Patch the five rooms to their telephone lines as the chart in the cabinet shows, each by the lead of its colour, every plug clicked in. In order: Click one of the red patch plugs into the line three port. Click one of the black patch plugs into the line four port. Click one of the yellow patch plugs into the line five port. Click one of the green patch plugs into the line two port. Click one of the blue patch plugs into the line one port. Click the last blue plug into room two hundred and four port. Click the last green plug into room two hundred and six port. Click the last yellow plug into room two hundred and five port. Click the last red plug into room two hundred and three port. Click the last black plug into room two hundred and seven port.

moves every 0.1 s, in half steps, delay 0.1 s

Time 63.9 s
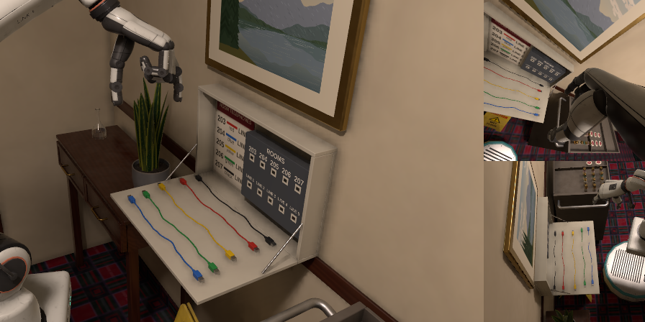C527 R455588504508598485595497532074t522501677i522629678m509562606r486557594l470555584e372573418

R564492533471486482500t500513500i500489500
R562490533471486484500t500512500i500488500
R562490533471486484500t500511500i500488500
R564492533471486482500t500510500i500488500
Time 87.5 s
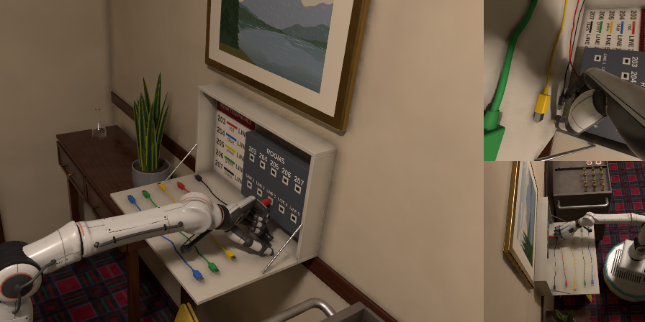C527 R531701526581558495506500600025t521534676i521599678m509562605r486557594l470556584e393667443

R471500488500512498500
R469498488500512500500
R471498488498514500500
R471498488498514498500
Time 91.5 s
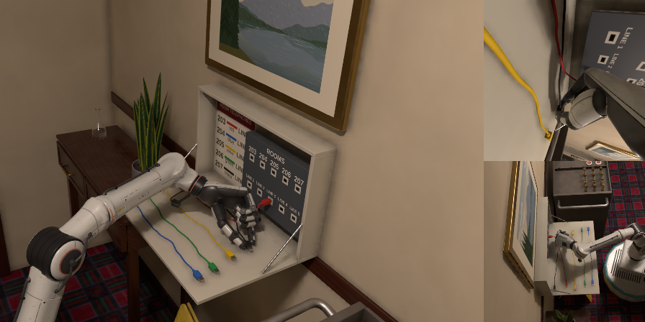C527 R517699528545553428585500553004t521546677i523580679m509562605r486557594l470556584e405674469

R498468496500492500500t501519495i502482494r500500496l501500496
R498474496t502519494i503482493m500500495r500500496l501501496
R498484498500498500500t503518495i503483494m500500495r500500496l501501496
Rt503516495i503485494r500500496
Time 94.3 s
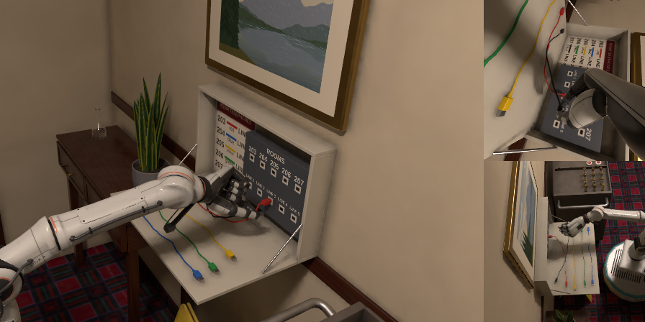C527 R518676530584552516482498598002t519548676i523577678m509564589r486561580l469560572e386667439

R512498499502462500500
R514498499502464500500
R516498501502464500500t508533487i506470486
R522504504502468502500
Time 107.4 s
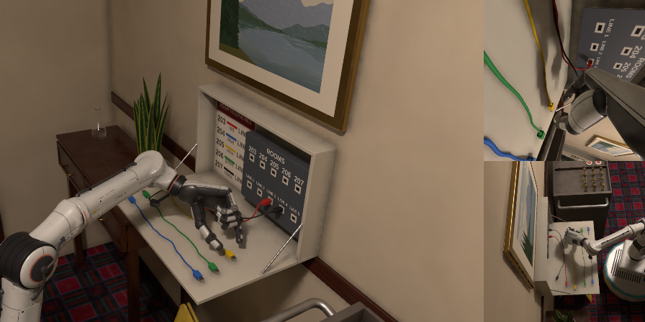C527 R503694517546553429584500554025t521534676i522599678m509562605r486557594l469556584e395669455

R500516496
R498516496500498500500t500503500i500496500
R498516496500498500500t500503500
R498514494t500503500i500497500
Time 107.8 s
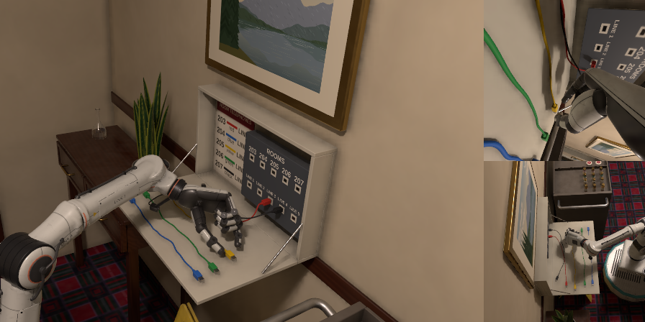C527 R504698517547553429583500555018t521538676i521594678m509562605r486557594l469556584e394668454

R500512496500498500500t500503500i500496500
R500510498t500504500
R498508498t500504500i500496500
R498506496t500504500i500496500
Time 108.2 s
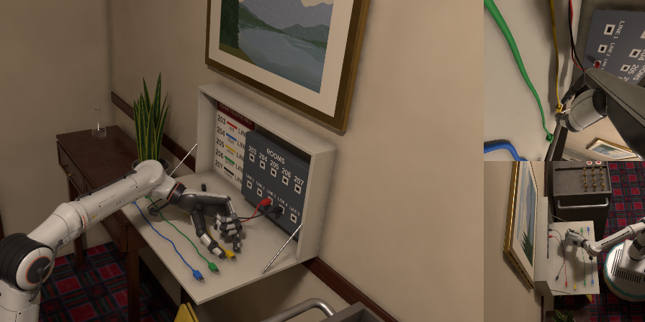C527 R504701517548553430583500556012t521542676i522590678m509562605r486557594l469556584e394668453

Rt500503500i501496500
R500498498t500503500i501496500
R500490498502496500500t500504500i500496500
R498482496i500496500
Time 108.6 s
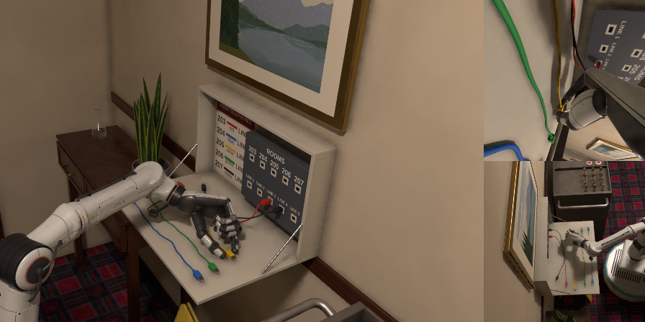C527 R504701517548553430583500557005t521547676i523585678m509562605r486557594l469556584e393668452

R498470496500494500500t500504500i500496500
R498464498500492500500t500501500i500498500
R498466496500492498500t501510497i502489497m500500498r500501499l501500499
R498476496t502522492i504478491m500499495r500500496l501501496
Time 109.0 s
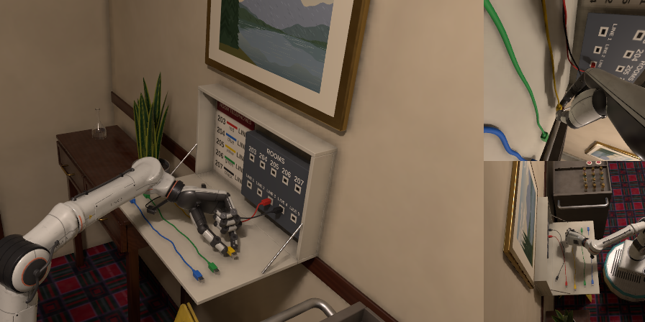C527 R504696517551553432580500560002t521549677i522583679m509562605r486557594l469556584e392668451

R498488496500498500500t503531487i506470486
Rt503530488m500500495r500500496l501501496
Rt503531488i506471487m500500495r500500496l501501497
R500498498r500500496l501501497
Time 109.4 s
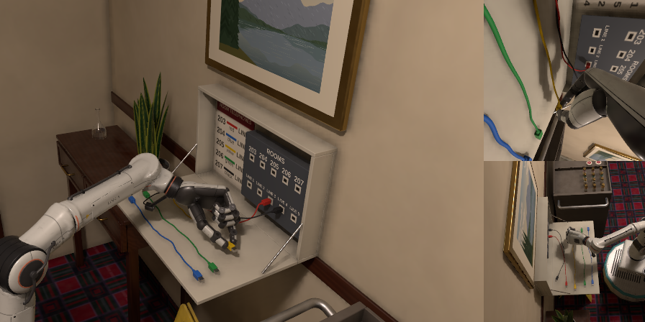C527 R503693517553553433578500562000t522551676i523580677m509562600r486557589l470557580e391668449

R500494498m500500496r500501496l500501497
R500482498m500500496r500501496l500500497
R500470498500496500500m500500496r499501496l500501497
R502462498500490500500m500500496r499501496l500501497
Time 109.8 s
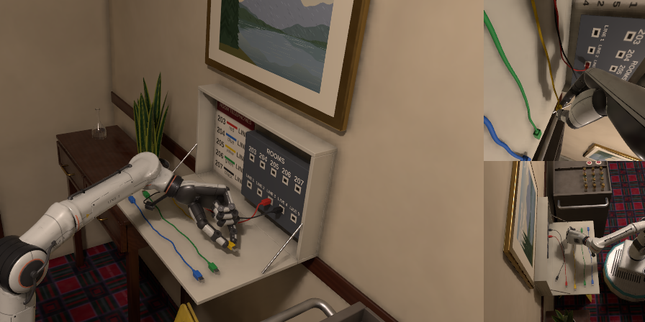C527 R503691517553553433579500562000t522551676i523580677m509562595r486558585l470558576e392668450

R506462496502484500500m500501496l500501497
R512468497502476500500r500502498
R514478495500468500500
R514484495500464498500m500501498r500502499
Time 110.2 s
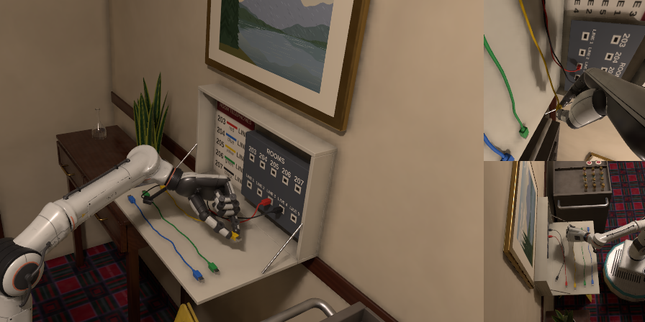C527 R505684517560553440571500571000t522551676i523580677m509563590r486558581l469559573e390667446

R514486495502464498500
R516484495502462500500
R518484495502462500500
R516486495502464500500
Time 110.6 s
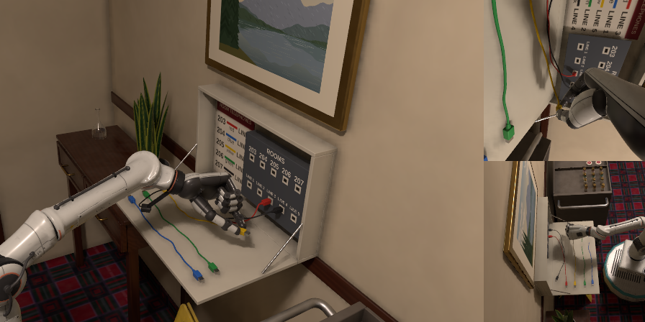C527 R510681518574552457550501587000t522551676i523580677m509564589r486560580l469559572e384667438

R517486493502464500500
R519486493502464500500
R518488495502468500500
R518492495502470500500
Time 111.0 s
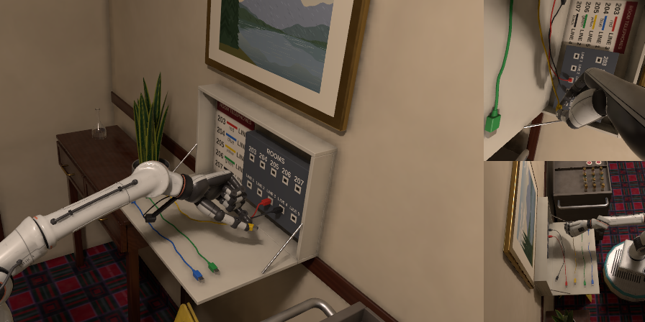C527 R514678518583552478525501597000t522551676i523580677m509564589r486560580l469559572e380667434

R519494493502468500500
R521496494502468500500
R522496496502466500500
R524496496502464500500
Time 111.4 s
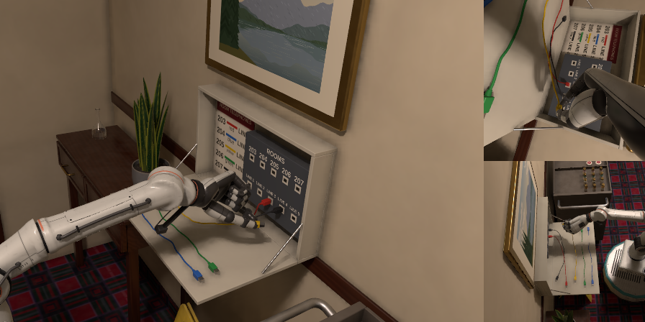C527 R518677519585552498502500600000t522551676i523580677m509564589r486560580l469559572e380667436

R522496496502464500500
R524496496500464500500
R524496496500464500500
R526498496500466500500
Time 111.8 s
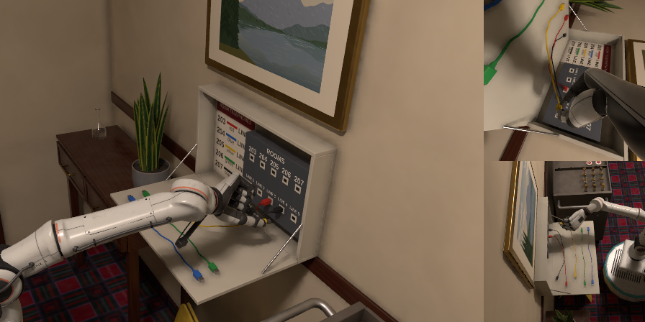C527 R523676519583551521475500597000t522551676i523580677m509564589r486560580l469559572e388667440

R528500498502466502500
R532504500502468502500
R540510505500474500500
R541514511500480500500
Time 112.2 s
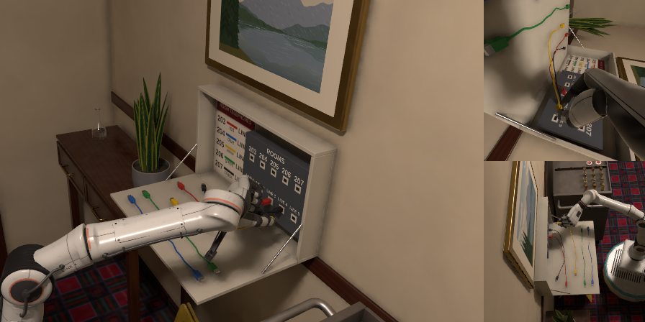C527 R529675520574551544449500586000t522551676i523580677m509564589r486560580l469559572e408670444

R541516515500486502500
R533512515500492500500
R521506510
R510500507
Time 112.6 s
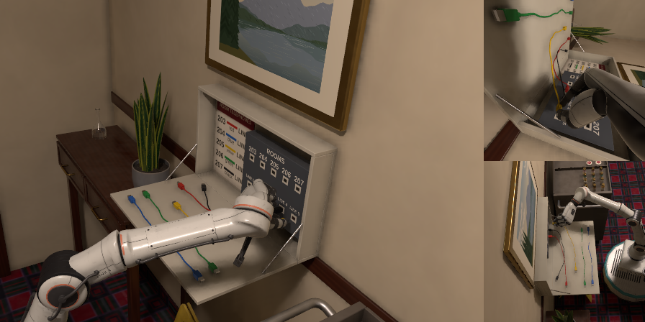C527 R537679524570552550442500581000t522551676i523580677m509564589r486560580l469559572e418674446

R502498502502500500500
hold
hold
hold
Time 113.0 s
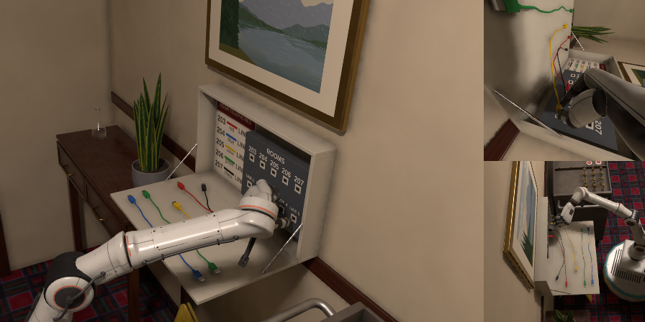C527 R539679525569551550441500581000t522551676i523580677m509564589r486560580l469559572e420674446

hold
R498496500
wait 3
R502496500
R506496502
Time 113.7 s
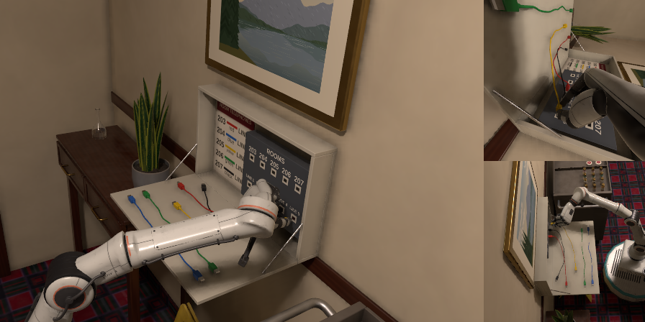C527 R539679525569551550441500581000t522551676i523580677m509564589r486560580l469559572e420674446

R506498502
R506500502
R506498502
R506498504
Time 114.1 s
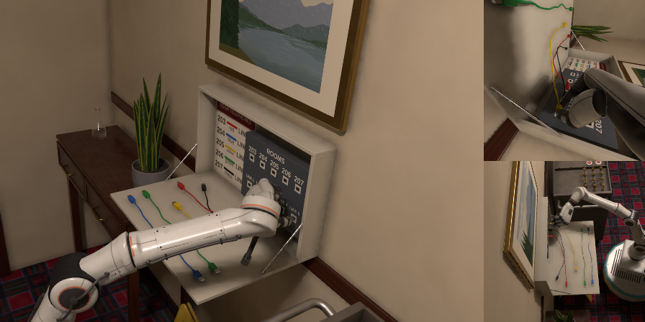C527 R541679526569551550441500581000t522551676i523580677m509564589r486560580l469559572e423676447

R506498506
R508498507
hold
hold
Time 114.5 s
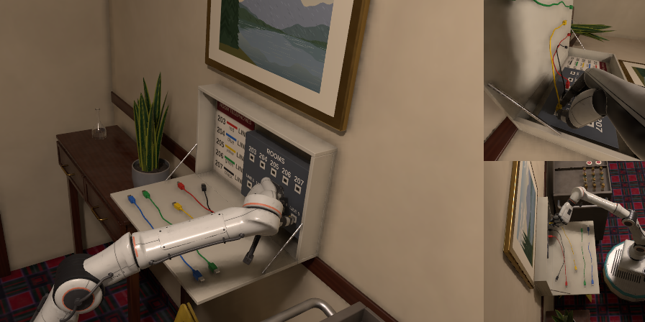C527 R542678526569551550441500581000t522551676i523580677m509564589r486560580l469559572e425677448

hold
hold
R506502506
R511502509
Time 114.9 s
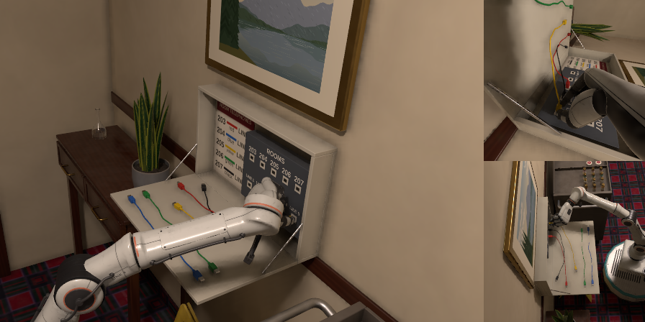C527 R542678526569551550441500581000t522551676i523580677m509564589r486560580l469559572e425677448

R515502511
R517504513
R517506513
R511504509
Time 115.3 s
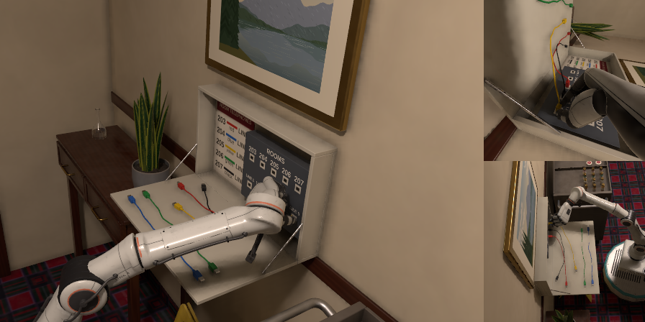C527 R543678528569552550441500581000t522551676i523580677m509564589r486560580l469559572e427678449

hold
hold
R506504504
R500504500t501523492i503478491
R500504500t500508498i501492498
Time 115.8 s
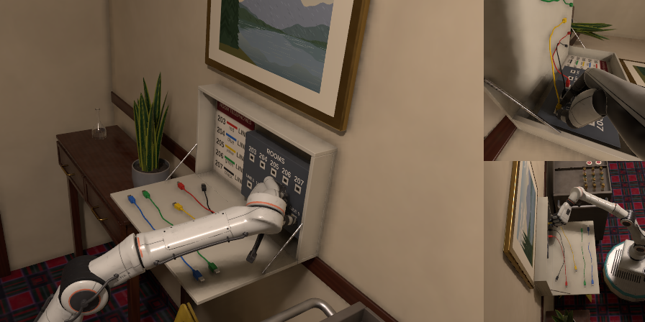C527 R543678527569552550441500581000t522551676i523580677m509564589r486560580l469559572e427678449

Rt501500500i501500500
Rt501499500i501501500
Rt501498500i500502500
Rt500498500i499502500
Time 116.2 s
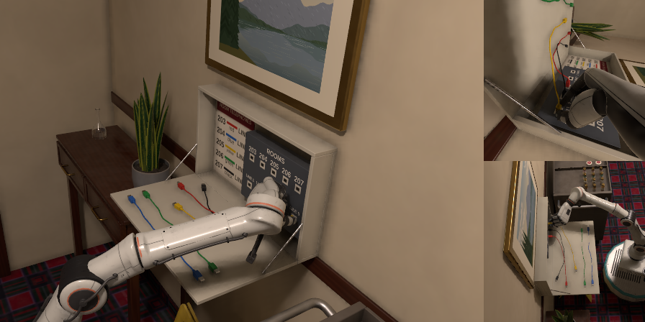C527 R543678528569551550441500581004t523548676i524582678m509564589r486560580l469559572e427678449

Rt500495500i499506500m500499502r500499502l500499502
Rt499495500i498506500m500500503r500496504l501497504
Ri499506500m500498510r500498508l501497508
Rt499499500m500499506r500499506l500499505
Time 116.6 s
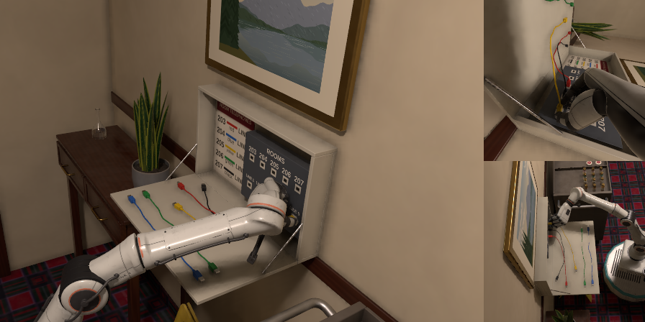C527 R544679528569551551441500581011t522543676i522588678m510564591r486557583l469557575e427678449

R496496498m499499510r500500504l500499503
R490490493m499500507r500500503l500500502
R481482485t500497500i500503500m499500508r500500503l501500502
R468474475t500491500i499508500m500500503r500500503l501500502
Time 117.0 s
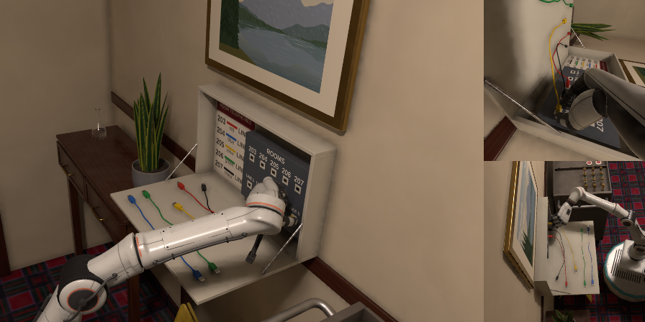C527 R542678527569551551441500581012t521543676i522590678m509562602r486557589l469556580e426677448

R456466469500502500500m500500502r500500503l501500502
R450466466500506502500m500500501r500500503l500500503
R448472466500512502500
R454486474498520502500i500501500l500500502
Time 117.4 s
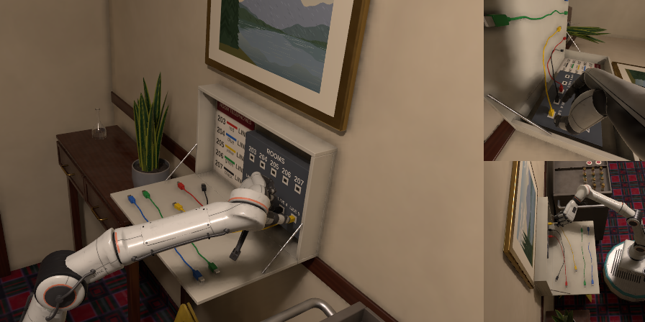C527 R532671520572551547445499584024t521534676i521598678m509562605r486557593l469556584e412671444

R457498483498528502500
R461508489500534502500
R461510491500536500500
R463510491498536500500
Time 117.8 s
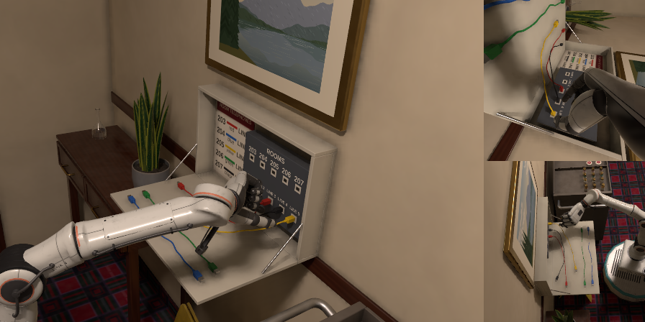C527 R524672516581552529467499594025t521534676i522598678m509562606r486557594l470556585e392667441

R465510491498538500500
R464512493500538500500
R464512493500536500500
R466510493500534500500
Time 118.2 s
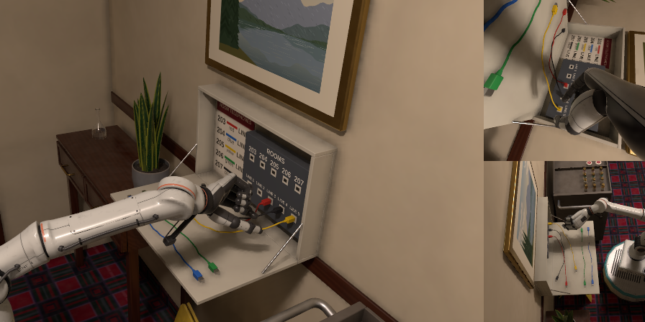C527 R517675513585552505495499600025t521534676i522598678m509562606r486557594l470556585e378667435

R470508494500534500500
R472508494500532500500
R472508496500530500500
R472508496498530500500
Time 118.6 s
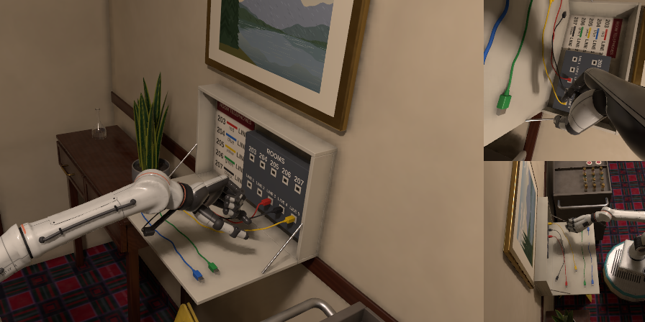C527 R511678511584553484519499598025t521534676i522598678m509562606r486557594l470556585e373668430

R474508494498532500500
R477508492500534500500
R475508492500536500500
R473510492498538502500
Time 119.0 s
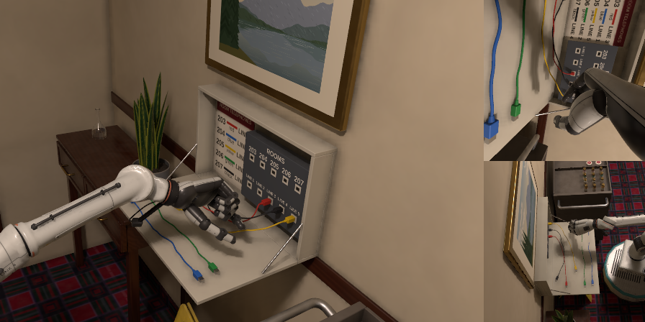C527 R506680509578553467540499592025t521534676i522598678m509562606r486557594l470556585e374668428

R475510492498538502500
R475510492498538500500
R473510492498538500500
R475512492498540500500
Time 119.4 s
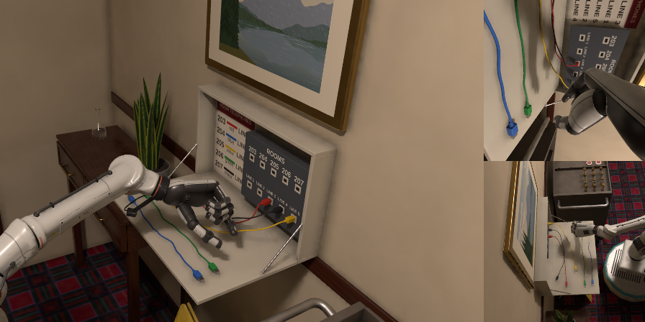C527 R499682506566553447563499578025t521534676i522598678m509562606r486557594l470556585e379667430

R477516492498538502500
R479522492498534502500
R483528493498526502500
R488538495498518502500
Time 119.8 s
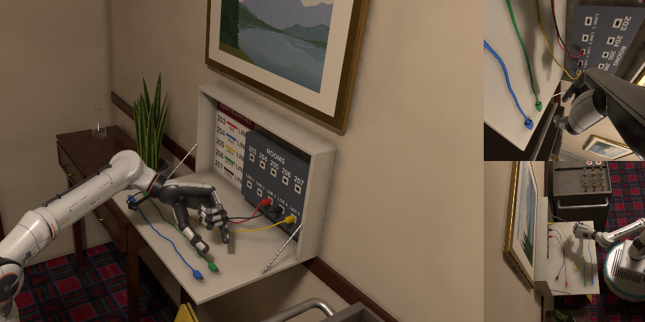C527 R493686503551553432581498559025t521534676i522598678m509562606r486557594l470556585e384667437

R494538498498510502500
R500534500
R500520498
hold
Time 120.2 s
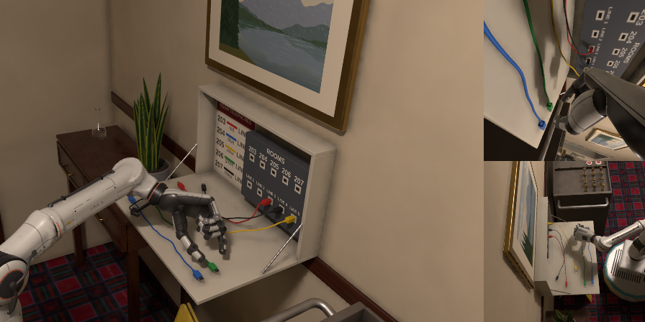C527 R492694503546553429584500554025t521534676i522598678m509562606r486557594l470556585e385667439

hold
hold
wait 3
R502500498
hold
